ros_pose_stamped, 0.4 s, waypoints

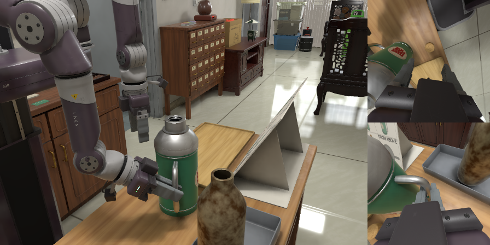R 513 37 113, 61 54 -58, 64 -77 -3, 13. L 327 147 189, 0 0 -100, -82 58 0, 69. Base. Camera 838 -469 565, -46 79 -40, 87 49 -3
right_pose: {position: {x: 0.5129, y: 0.0371, z: 0.1133}, orientation: {x: -0.837, y: -0.297, z: -0.427, w: 0.169}}
right_gripper: {position: 0.0133}
left_pose: {position: {x: 0.3274, y: 0.1471, z: 0.1891}, orientation: {x: -0.460, y: 0.888, z: 0.001, w: 0.001}}
left_gripper: {position: 0.0694}
base: {forward: 0.0000, left: 0.0000, turn_left: 0.000}

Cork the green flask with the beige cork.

right_pose: {position: {x: 0.5136, y: 0.0371, z: 0.1126}, orientation: {x: -0.837, y: -0.300, z: -0.430, w: 0.159}}
right_gripper: {position: 0.0000}
left_pose: {position: {x: 0.3241, y: 0.1488, z: 0.0716}, orientation: {x: -0.617, y: 0.787, z: -0.003, w: 0.004}}
base: {forward: -0.0001, left: 0.0001, turn_left: 0.001}
